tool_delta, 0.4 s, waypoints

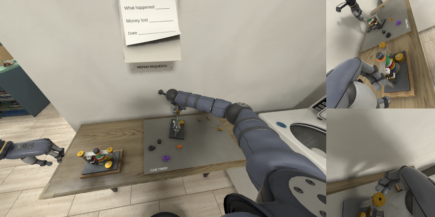R 106 524 583, 0 100 -1, 64 0 77, 34, tips 15 23 124, 24 72 125, 6 71 125, -10 42 58, -22 41 52. L -459 466 205, 6 100 3, -85 7 -53, 18, tips 15 -30 124, 24 -63 126, 6 -63 125, -10 -40 66, -21 -39 60. Base. Camera 1509, 0 65 76, 100 0 0

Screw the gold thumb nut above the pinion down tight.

R497501500500500406501t500499500i500500500m500501500r501499507l501499505 L501499499500500500501t500500500i500500500m500499500r500500500l500500500 B500500500
